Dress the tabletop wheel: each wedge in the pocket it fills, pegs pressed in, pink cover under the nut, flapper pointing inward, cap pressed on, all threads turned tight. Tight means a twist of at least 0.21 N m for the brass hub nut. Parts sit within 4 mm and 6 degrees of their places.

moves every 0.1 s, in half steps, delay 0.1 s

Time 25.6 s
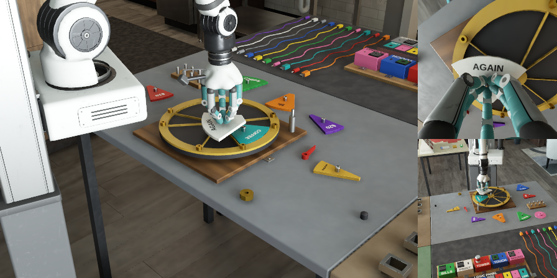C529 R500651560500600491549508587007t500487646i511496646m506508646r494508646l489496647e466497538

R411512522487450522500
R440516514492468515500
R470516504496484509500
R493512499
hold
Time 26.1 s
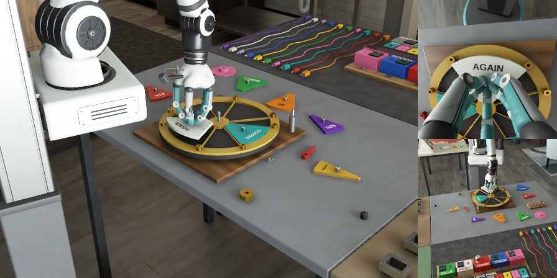C529 R486655564491598482523520595007t500487646i511496646m506508646r494508646l489496647e465500546

hold
R499498498
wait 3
R500498496
hold
hold
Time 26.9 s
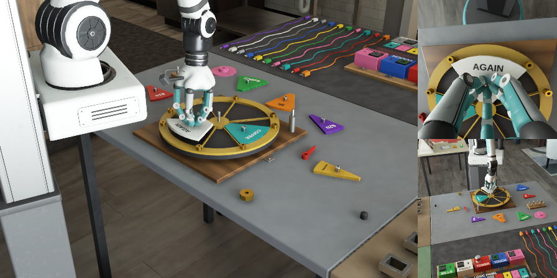C529 R486655564491598482523519595007t500487646i511496646m506508646r494508646l489496647e465500546

hold
R499508498
R499516498i483504489m489485488r511485488l518504488
R500514500
R503506501501500497500t500510495i487503493m492489492r509489492l514503492
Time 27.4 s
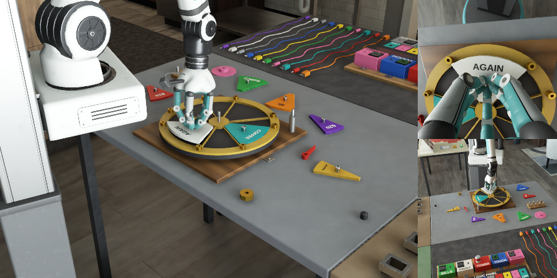C529 R486658564491598482523520595007t500487646i511496646m506508646r494508646l489496646e467502548

R503502501504500494500t500503499i495501498m497496498r503496498l505501498
R502502499505500493500t500499500i501500500m500501500r500501500l499500500
R498504496507500492500m500501500r500501500
R497504495507500492500t500500499m500501499r499501499l499500499
R498500496t500500499i500500499m500501499
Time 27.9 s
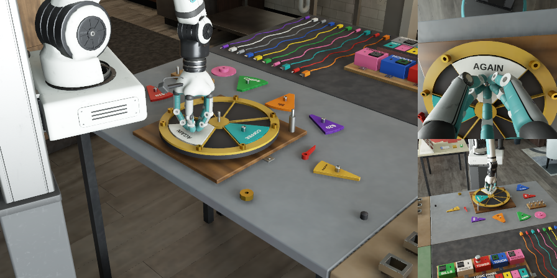C529 R487659564497599487524514596010t500485647i513496647m508510647r493510647l487496647e466501547

R499496498t500497499i502499499m502502499r498502499l497499499
R499496498t500496500i503499500m502502500r498503500l497499500
Rt500497500i503499500
Rt500499500m502503500r498503500
Rt500501500m501502500r499502500
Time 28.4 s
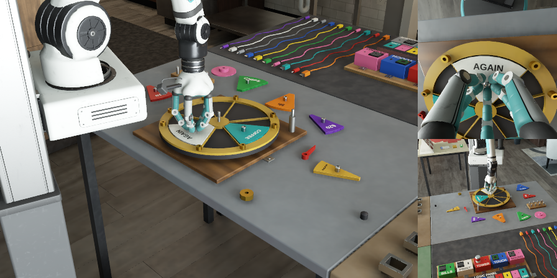C529 R487659564498599487524513596017t500482646i516495646m509512646r490513646l484495647e466501547

R499496498
R499486498
R497474499
R487470506502490499500
R473474518503478501500
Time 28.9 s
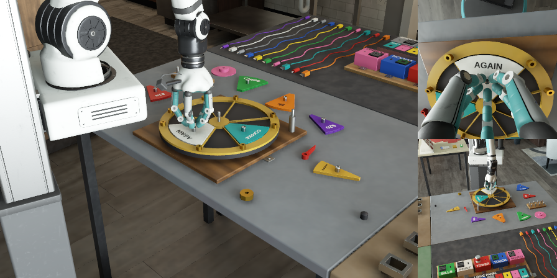C529 R486655565498599487521513597018t500483647i516495646m510514646r490514646l484495647e462498544

R451480536504458504500
R435486553504440507500
R421494562506428508500
R416502564506424508500
R414506565506422508500
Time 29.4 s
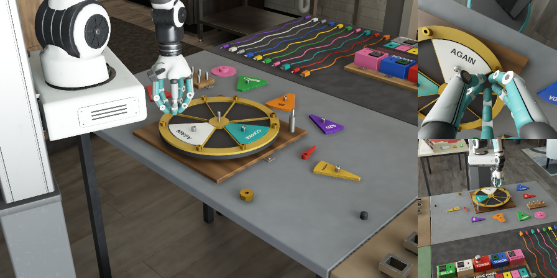C529 R468652580499600491466509594018t500483647i516495646m510514646r490514646l484495647e451496549

R413510568506422508500
R413514568507422505500
R416516569507422505500
R415516567507422505500
R415518567506424504500
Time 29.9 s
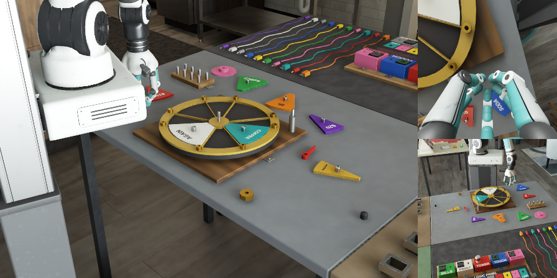C529 R445656599500600495411502546018t500483647i516495646m510514646r490514646l484495647e439501560

R415518567506422504500
R417516566506424504500
R433512554505440502500
R452508538504456500500
R476504519503476501500
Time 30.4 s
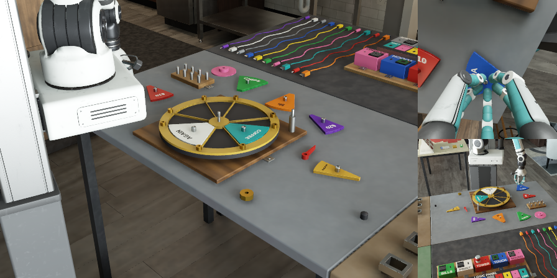C529 R425660615501600499401501487018t500483647i516495646m510514646r490514646l484495647e428507568

hold
hold
hold
hold
hold
R501512497
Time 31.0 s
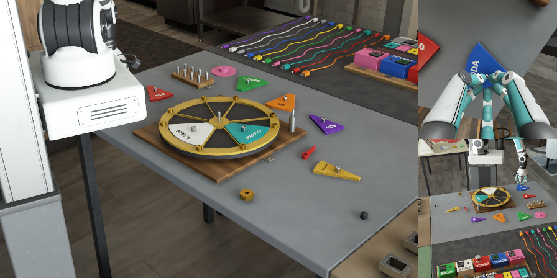C529 R425661616500600500401500484018t500483647i516495646m510514646r490514646l484495647e428507569

R503524496
R502530499
R502528499t500502500i499500500m499500500r501499500l502500500
R501522497t500505500i496501500m498497500r502496500l505501500
R501512497
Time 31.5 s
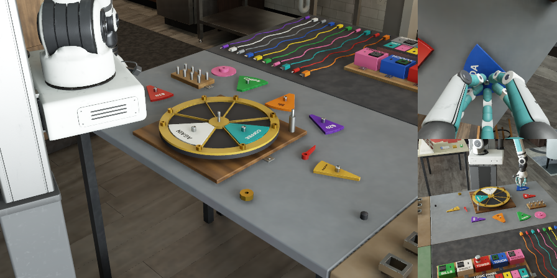C529 R425667616500600499401500484017t500483647i516495646m510514646r490514646l484495647e428512574

R499504498t500505500i496501500m498497500r503496500l505502500
Rt500505500i495502500m497496500r503496500l505502500
Rt500500499m499498500r502498500l500501500
Rt500503498i497501498m498498498r502497498l504501498
Rt500508495i491503493m494492493r506491493l511504493
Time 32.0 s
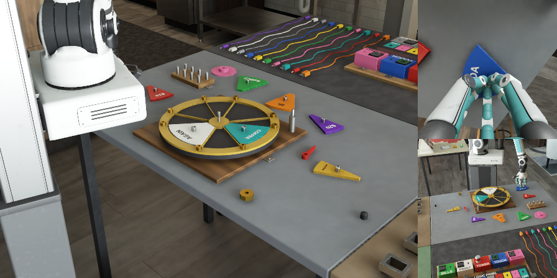C529 R425668616500600500401500484010t500487647i512496648m508511647r492511648l488496648e428512574

Rt500513493i485505489m491487490r510486489l517506489
R501498497t500514492i483506488m489485489r511485488l519506487
R504482496l517506489
R513464496t500512493
R538452490502502499500i484505490
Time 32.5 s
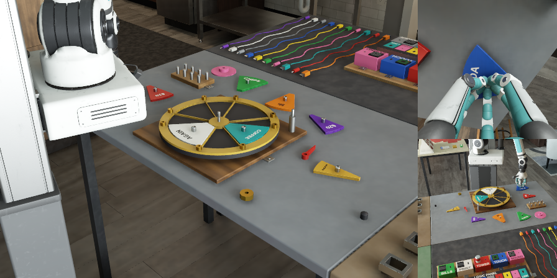C529 R426666615500600500401500484007t500489646i511496646m507510646r493510646l490496646e429510571

R566448480
R594450473502504499500
R613456471501506497500
R622464466501506497500
R622470466503504496500
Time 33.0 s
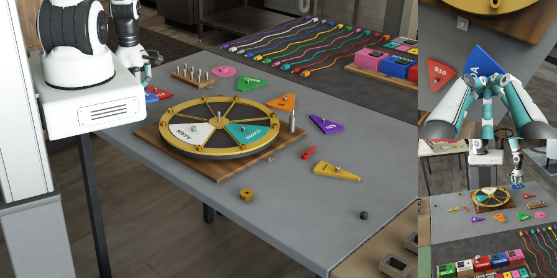C529 R448654610501600501401501488007t500489646i511496646m507510646r493510646l490496646e442501559

R623478468503504496500
R623484468502506495500
R622490466502506495500
R622496466503504496500
R623502468503504496500
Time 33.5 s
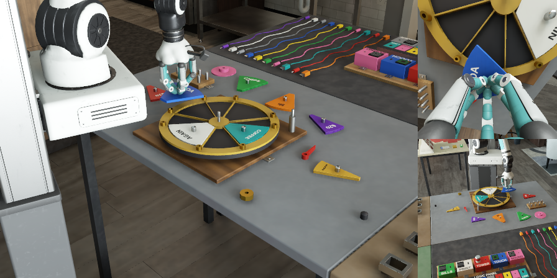C529 R482649601503600504400503493007t500489646i511496646m507510646r493510646l490496646e456499552

R623506468500506496500
R623510468500506496500
R618514468503504496500
R596516472503504496500
R568516479
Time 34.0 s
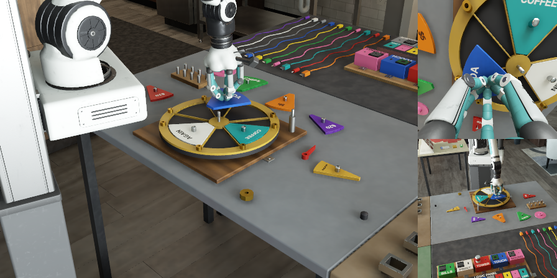C529 R514652592505600506400505497007t500489646i511496646m507510646r493510646l490496646e472505549

R535514489
R510512497
R499506498
hold
hold
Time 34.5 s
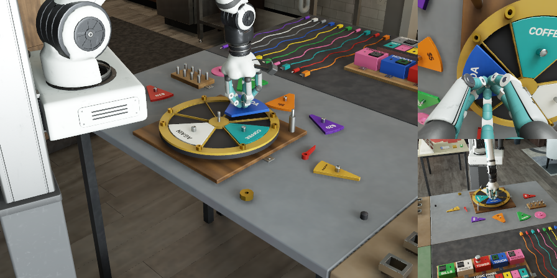C529 R521656591506600505400506498007t500489646i511496646m507510646r493510646l490496646e475508550

R499498498
hold
R499502498501502497500
R499506498503504496500
R499510498
R499510498
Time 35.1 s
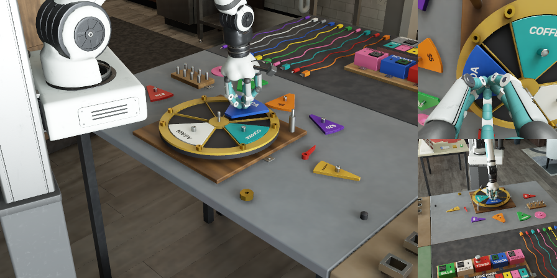C529 R521657591508600506400508500007t500489646i511496646m507510646r493510646l490496646e476508550

R498508496500500500500
R496504496499500503500t500509495i488504493m492489492r508489492l513504492
R495502494496500504500t500503499i496502498m497496498r503496498l505501498
R497502495494500505500t500499500i501500500m500501500r500501500l499500500
R499504498495500507500
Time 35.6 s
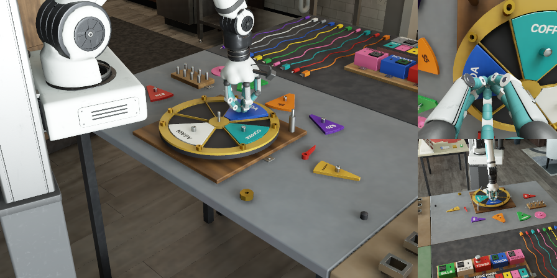C529 R520659590505600504400505500009t500488647i512496646m508510646r493510647l489496647e477510552

R503504501495500507500t500499499m500501499r500501499l499500499
R502500499496500506500i500500499m500501499r499500499
R499496498t500497500i503499500m502502500r498502500l497499500
R499496498500500500500t500497500i504499500m502503500r498503500l497499500
Ri503499500m502502500
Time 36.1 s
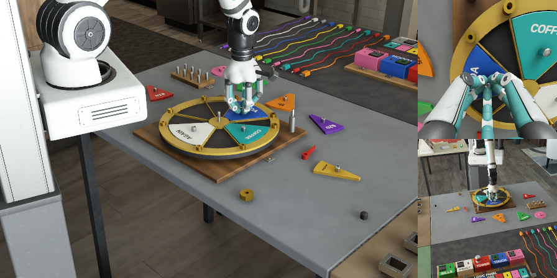C529 R520660590501600501400501500014t500486646i514495646m509513646r491512646l487496646e478511552

Rt500498500m501501500r499501500l498499500
R498498496
R498496496l499500500
R499482498t500499500l499500500
R501468497
R514468497
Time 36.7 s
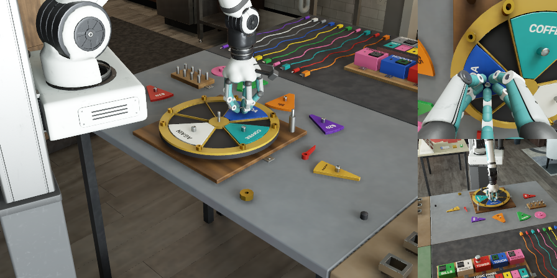C529 R520657590501600500400501500018t500483646i517495646m510514646r490514646l484495646e477509551

R532476497500498500500i500500501m500500501
R563484496r500501501
R588490496500496500500
R603498496500494500500
R609506495500494500500
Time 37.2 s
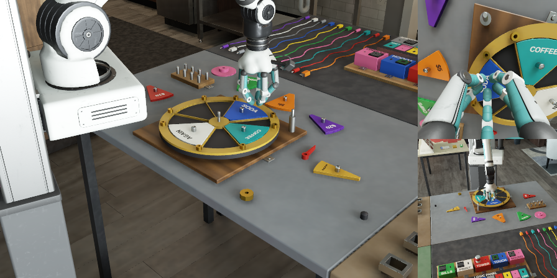C529 R536653590501600500400501497019t500483646i517495647m510514647r490515647l484495646e484514549

R611512494500494500500
R611518494500496500500
R611520494500496500500
R607522496499494498500
R587520495
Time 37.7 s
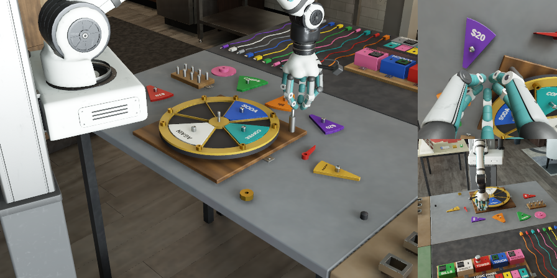C529 R567658589499600500400499492019t500483646i517495647m510514647r490515647l484495646e500533549

R561516496501498497500
R532506497502498499500
hold
hold
hold
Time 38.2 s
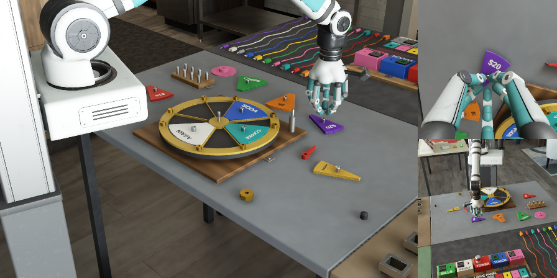C529 R578661588499600500401499490019t500482646i517495647m510514647r490515647l484495646e504540549

R499512498
R499524498
R498530496
R499528498t500501501i498501500m499498500r502498500l501500501
R499520498t500504501i495502500m497496500r503495500l504501501
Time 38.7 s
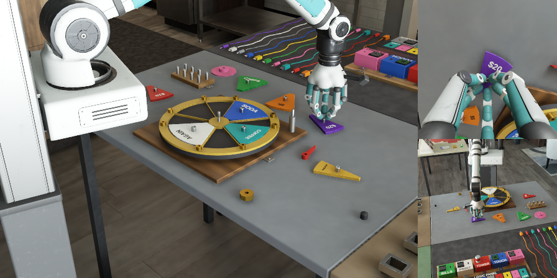C529 R578666588499600500401499490019t500482646i517495647m510514647r490515647l484495646e505544549

R499512498t500505500i495502500m497496500r503495499l505502500
Rt500506499i494502499m497495499r504494499l506502499
Rt500506499i499500499m499499499r504495499l506502499
Rt500502500r501499500l504501500
Rt500505497i492503495m495493495r505494495l507502495
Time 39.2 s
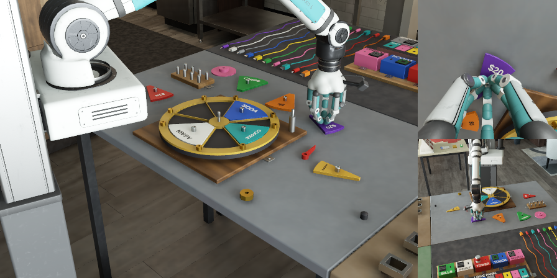C529 R578668589500600500401500490010t500488648i514496647m508512647r493510648l489496648e506545550

R498502496t500509494i484505491m490487491r508488491l513504491
Rt500513491i479507487m488483487r511484487l517506487
R498496496t500512492i481506488m489484489l516506489
R498482496
R499466498i482506489
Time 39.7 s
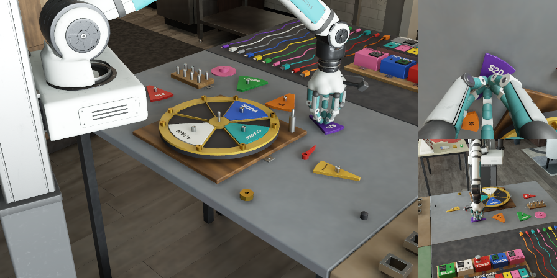C529 R578667588500600500401500490007t500489646i512496646m507510646r493509646l490496646e505544549

R499450498r511486489
R496440497500502500500
R483434497500510500500
R466432495500522500500
R436434492499542503500
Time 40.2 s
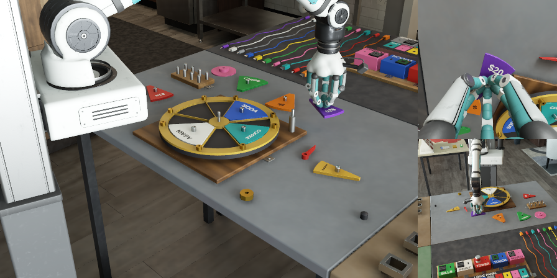C529 R574652588500600500400500498007t500489646i512496646m507510646r493509646l490496646e500532547

R410440489500560504500
R394452488500572504500
R388462487498578505500
R386474487498578505500
R386486487498578505500
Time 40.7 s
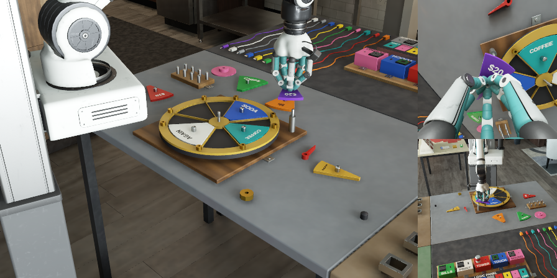C529 R547640586497600501420497560007t500489646i512496646m507510646r493509646l490496646e484510543

R385496488497578508500
R386502487497578508500
R386510487496578506500
R386518486496578506500
R386524486496578506500
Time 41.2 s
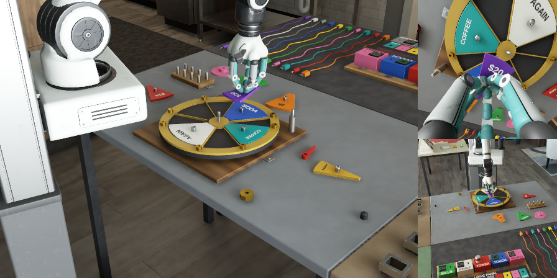C529 R515642583493600502481497598007t500489646i512496646m507510646r493509646l490496646e470500541

R386526487495578507500
R386528487495578507500
R391532487494576505500
R411532488494562505500
R436530492496544504500
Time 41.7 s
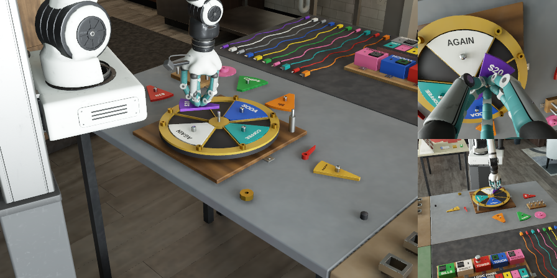C529 R486651581490599502548503588007t500489646i512496646m507510646r493509646l490496646e462498544

R466526495499524503500
R489518496501508502500
R501508497
R501502497
hold
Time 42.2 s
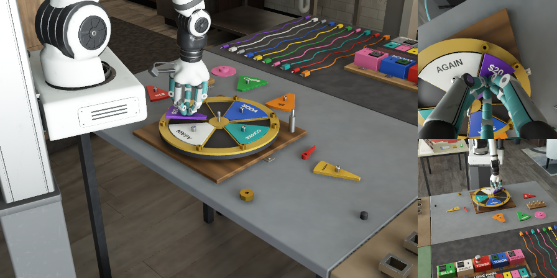C529 R482655580489599503557504582007t500489646i512496646m507510646r493509646l490496646e463500547

hold
R499500498
R497504499
R497508499
R499510498499500498500
R505510497500500496500
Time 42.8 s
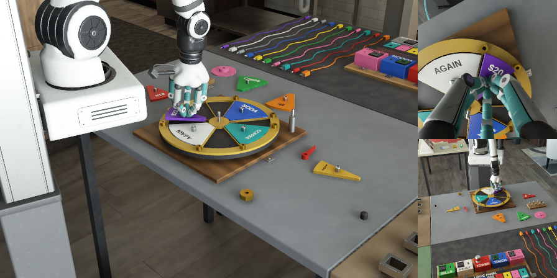C529 R482657580489599502557504582007t500489646i512496646m507510646r493509646l490496646e464501549

R509508496499500494500t501509495i486505492m493488492r509489492l512504493
R506504495498500492500t500503499i495502498m498496498r503496498l504502498
R503504496499502489500t500499500i501500500m500501500r500501500l499500500
R498504496498500487500
R495504498498500487500t500499499m500500499r499501499
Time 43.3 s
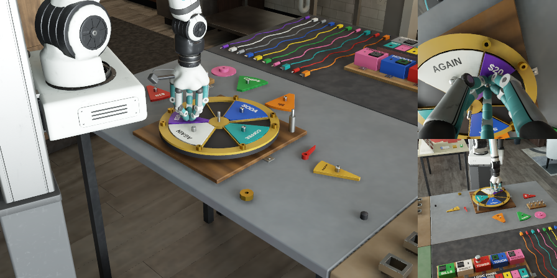C529 R483659580498600501557501582011t500487647i514496647m508511647r493511647l488496647e463501551

R496500500498500492500i500500499m500500499l499500499
Rt500497499i502499499m501502499r498502499l497499499
R501496497t500497500i503499500m502503500r498502500
Ri503499500l497499500
Rr499502501
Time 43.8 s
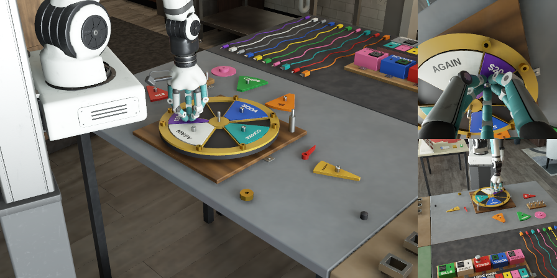C529 R483659580501600500557499582016t500484646i516495647m510514646r491513646l486495646e461501551

Rl498499501
R499496498t500499501
R499482498
R497468499
R492468511502492499500
R485476528500482500500
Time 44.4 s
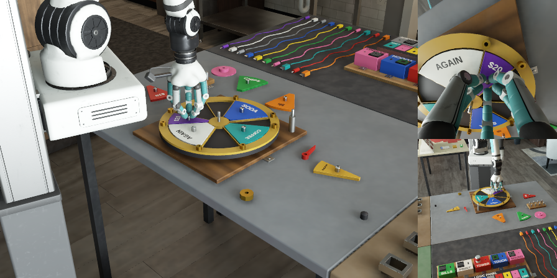C529 R483655581501600500557499582018t500483647i517495647m510515647r490514647l484494646e458498548

R473484558500468500500
R461492584500456500500
R455500598498448501500
R453506602499444503500
R452510605501442502500
